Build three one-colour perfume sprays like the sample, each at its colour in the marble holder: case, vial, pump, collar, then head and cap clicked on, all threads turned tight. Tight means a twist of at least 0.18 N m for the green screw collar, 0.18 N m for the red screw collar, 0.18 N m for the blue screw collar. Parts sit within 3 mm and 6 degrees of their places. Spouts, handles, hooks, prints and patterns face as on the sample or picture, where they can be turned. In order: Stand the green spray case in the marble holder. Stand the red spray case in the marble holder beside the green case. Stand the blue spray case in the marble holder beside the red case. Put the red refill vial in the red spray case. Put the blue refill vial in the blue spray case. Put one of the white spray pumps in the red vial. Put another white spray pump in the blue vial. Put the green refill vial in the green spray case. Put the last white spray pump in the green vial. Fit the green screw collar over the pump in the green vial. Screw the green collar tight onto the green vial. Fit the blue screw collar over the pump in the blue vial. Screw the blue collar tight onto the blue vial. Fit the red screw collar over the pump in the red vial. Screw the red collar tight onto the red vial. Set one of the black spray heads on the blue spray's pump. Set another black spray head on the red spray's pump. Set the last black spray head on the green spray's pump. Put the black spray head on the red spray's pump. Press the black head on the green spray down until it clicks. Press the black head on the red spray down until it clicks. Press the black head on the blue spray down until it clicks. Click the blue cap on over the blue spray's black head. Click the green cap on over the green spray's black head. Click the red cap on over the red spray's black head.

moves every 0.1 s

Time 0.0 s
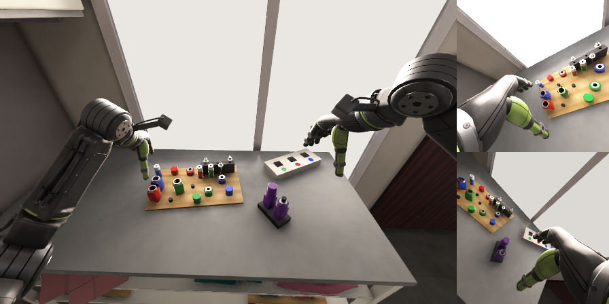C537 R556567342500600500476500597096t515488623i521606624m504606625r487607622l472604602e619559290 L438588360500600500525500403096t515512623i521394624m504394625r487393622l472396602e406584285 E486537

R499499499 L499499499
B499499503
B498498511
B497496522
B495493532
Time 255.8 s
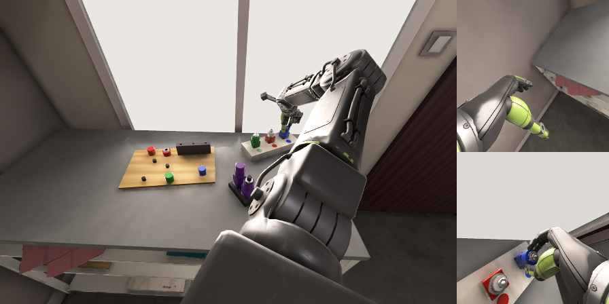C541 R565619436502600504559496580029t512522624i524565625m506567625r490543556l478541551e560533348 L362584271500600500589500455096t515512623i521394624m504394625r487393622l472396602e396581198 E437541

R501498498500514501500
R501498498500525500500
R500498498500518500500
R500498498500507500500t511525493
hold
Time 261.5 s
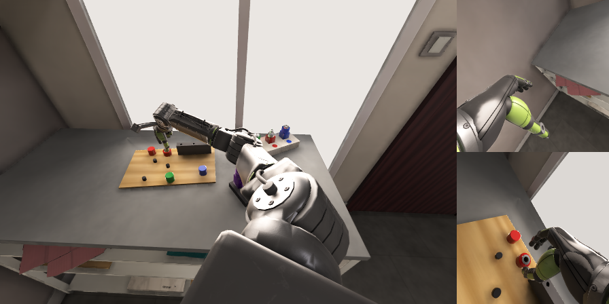C541 R429626411500600500445500583048t515515624i524578625m506578625r490540566l479539559e510586355 L362584271500600500589500455096t515512623i521394624m504394625r487393622l472396602e397581199 E437541

R502498500
hold
hold
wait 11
R501504498
R502510497
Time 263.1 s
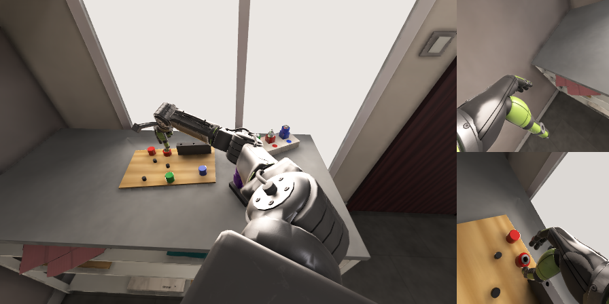C541 R429626411500600500445500583048t515515624i524578625m506578625r490540566l479539559e510586355 L362584271500600500589500455096t515512623i521394624m504394625r487393622l472396602e397581199 E437541

R502514497
R501514497
R500512498
R501509498
R501504499
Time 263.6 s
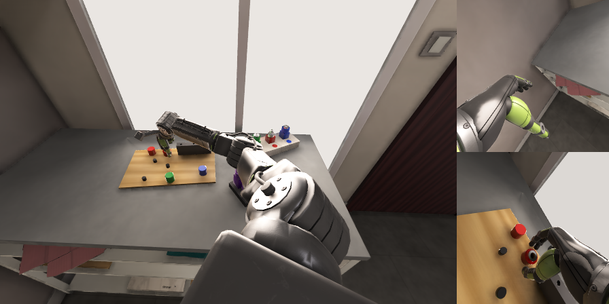C541 R429635410500600500445500583048t515515624i524578625m506578625r490540566l479539559e511589353 L362584271500600500589500455096t515512623i521394624m504394625r487393622l472396602e397581199 E437541

hold
hold
hold
Rt500505500i500495500m500495500
hold
Rt500505500i500495500m500495500
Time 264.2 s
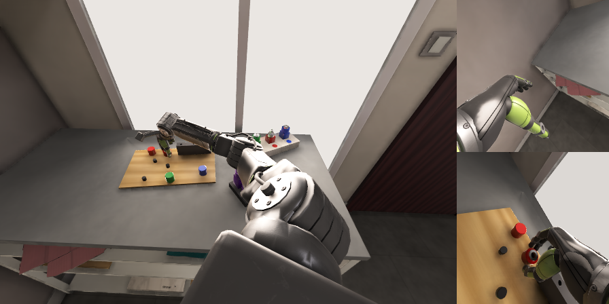C541 R429635411500600500445500583040t515519624i524574625m506574625r490540566l479539559e511589353 L362584271500600500589500455096t515512623i521394624m504394625r487393622l472396602e397581199 E437541

Rt500504500i500495500m500495500
Rt500504500i500495500m500495500
Rt500504500i500495500m500495500
Rt500504500i500495500m500495500
Rt500501500i500499500m500499500
Rt500508498i499497499m500497498r500500499l500500499
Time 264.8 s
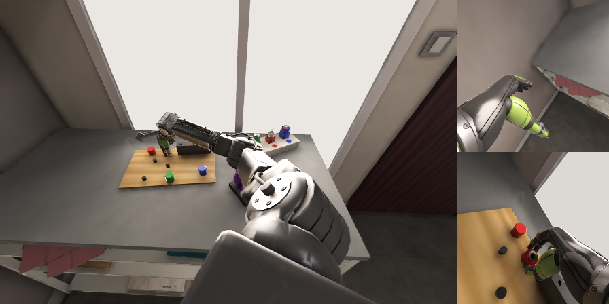C541 R429635411500600500445500583032t515521625i524568626m506569626r490540566l479539559e511589353 L362584271500600500589500455096t515512623i521394624m504394625r487393622l472396602e397581199 E437541

Rt501516496i499494498m500494497r500500497l501500497
Rt502521495i499491498m499491497
Ri499491498r500500497
Ri499490498m499490497r500500497l501501497
hold
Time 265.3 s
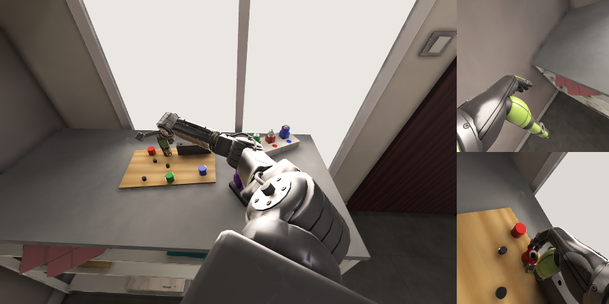C541 R429635411500600500445500583029t515524624i524568625m506569625r490540562l479539556e511589353 L362584271500600500589500455096t515512623i521394624m504394625r487393622l472396602e397581199 E437541

Rt501519495r500500497
Rr500500497l500500498
hold
R500493499
R500484499r500501498l500501498
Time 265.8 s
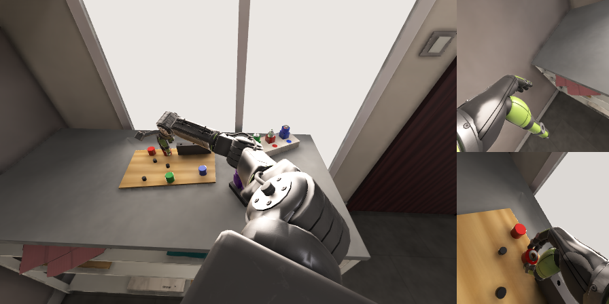C541 R429633411500600500445500583029t515524624i524568625m505569625r490540558l479540553e511589353 L362584271500600500589500455096t515512623i521394624m504394625r487393622l472396602e397581199 E437541

R502470499500499500500
R505457499e504483508
R516452500500498500500r499501499l500501499e514480510
R532458503500495500500e530481509
R547470505500492500500
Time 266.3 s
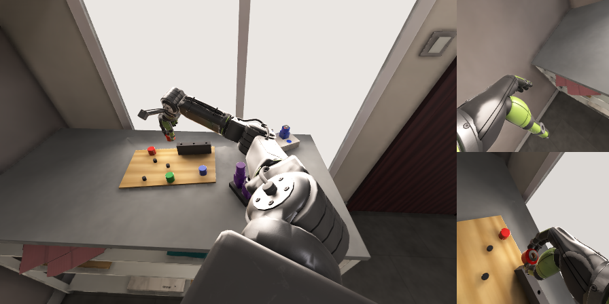C541 R439612412500600501440499580029t515524624i524568625m505569625r490542556l478541551e519580358 L363584271500600500589500455096t515512623i521394624m504394625r487393622l472396602e397581199 E437541

R556484506499490500500i498490497r500502499
R561492506499490500500
R561495506499490500500
R560494506499490500500
R557494505499489500500e538427489
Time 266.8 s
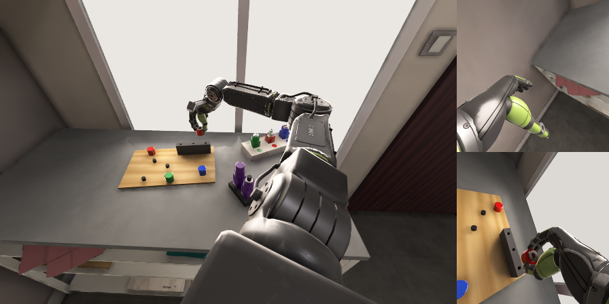C541 R471608416500600500425500566029t515524624i523568625m505569625r490543556l478541551e549559356 L362583271500600500589500455096t515512623i521394624m504394625r487393622l472396602e396581199 E437541

R557493505499490501500e525432486
R560492508500492501500e520455484
R562493508500491501500
R561494507499490500500
R560494507499490500500
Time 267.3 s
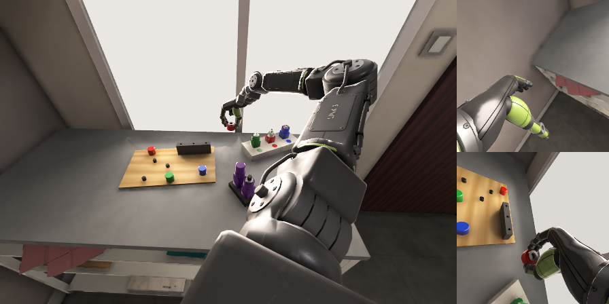C541 R504605421499600500415499552029t515524624i523568625m505569625r490543556l478541551e561536348 L362583271500600500589500455096t515512623i521394624m504394625r487393622l472396602e396581199 E437541

R560494506499490500500
R559494506500489500500
R559493507500489500500e506517499
R557494507500490500500e501523504
R552495506500491499500
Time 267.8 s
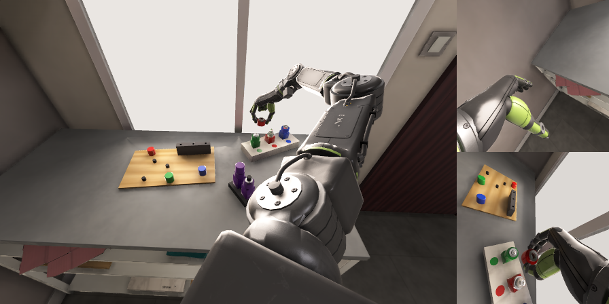C541 R536603426497600500406497535029t515524624i523568625m505569625r490543556l478541551e566543346 L362584271500600500589500455096t515512623i521394624m504394625r487393622l472396602e396581199 E437541

R542498504500492499500
R527503502500495499500
R513505500
R505502499500499499500
hold
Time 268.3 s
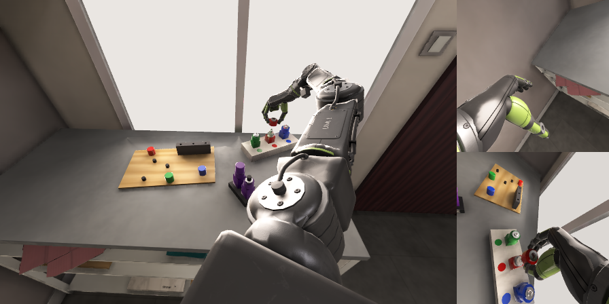C541 R547604427498600500404498529029t515524624i523568625m505569625r490543556l478541551e561548350 L362584271500600500589500455096t515512623i521394624m504394625r487393622l472396602e396581199 E437541

hold
hold
hold
hold
R499500498
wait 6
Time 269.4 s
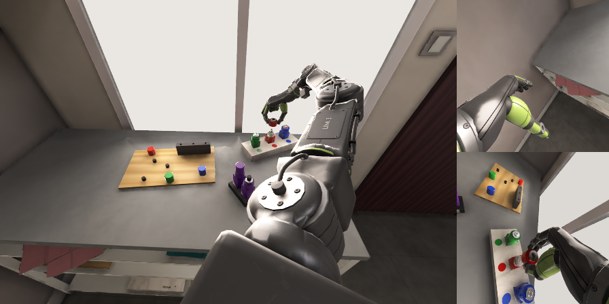C541 R546605427498600500404498529029t515524624i523568625m505569625r490543556l478541551e561548350 L362584271500600500589500455096t515512623i521394624m504394625r487393622l472396602e396581199 E437541

R501505498500500501500t500519495m501490497
R501512498
R500516499e498511502
R499517499
R499515498
